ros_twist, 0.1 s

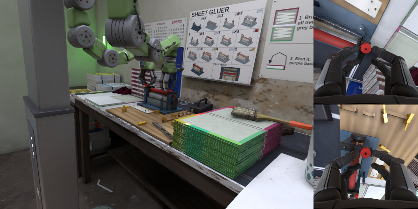R 514 36 1005, -1 5 -100, -97 -24 0, 29, tips 19 -23 146, 18 23 147, -18 22 147, -18 -22 147. L 532 250 1004, 5 2 -100, -40 92 0, 29, tips 18 22 147, 18 -22 147, -18 -22 146, -18 22 146. Base. Camera -251 -766 1185, 63 74 -25, 77 -64 5

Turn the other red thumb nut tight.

right_twist: {linear: {x: -0.023, y: -0.012, z: 0.005}, angular: {x: 0.00, y: -0.01, z: 2.02}}
right_gripper: {position: 0.029}
right_thumb: {thumb_x: 0.000, thumb_y: 0.000, thumb_z: 0.000}
right_index: {index_x: 0.000, index_y: 0.000, index_z: 0.000}
right_middle: {middle_x: 0.000, middle_y: 0.000, middle_z: 0.000}
right_ring: {ring_x: 0.000, ring_y: 0.000, ring_z: 0.000}
left_twist: {linear: {x: -0.031, y: 0.027, z: 0.000}, angular: {x: -0.01, y: -0.01, z: 2.05}}
left_gripper: {position: 0.029}
left_thumb: {thumb_x: 0.000, thumb_y: 0.000, thumb_z: 0.000}
left_index: {index_x: 0.000, index_y: 0.000, index_z: 0.000}
left_middle: {middle_x: 0.000, middle_y: 0.000, middle_z: 0.000}
left_ring: {ring_x: 0.000, ring_y: 0.000, ring_z: 0.000}
cmd_vel: {linear: {x: 0.000, y: 0.000}, angular: {z: 0.00}}
